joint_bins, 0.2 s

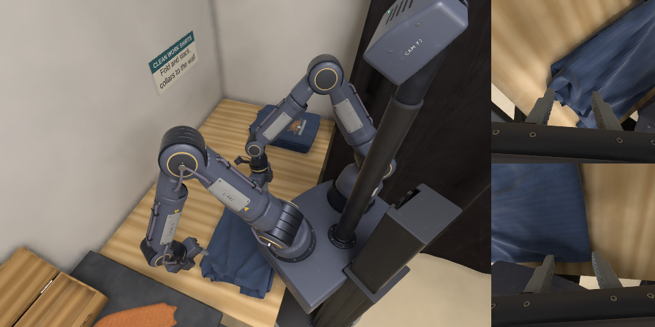R joints -47 52 -1 105 1 46 14, 272 100 140, -27 5 -96, 53 -82 -19, 52. L joints 25 26 -50 118 31 52 -94, 204 425 114, 5 -40 -92, -2 -92 40, 52. Torso joints 580. Base. Camera -207 459 980, 58 -35 -74, -56 -83 -5

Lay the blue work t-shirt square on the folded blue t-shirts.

130 137 129 123 127 136 125 121 121 129 133 127 120 128 123 119 128 128 128 128
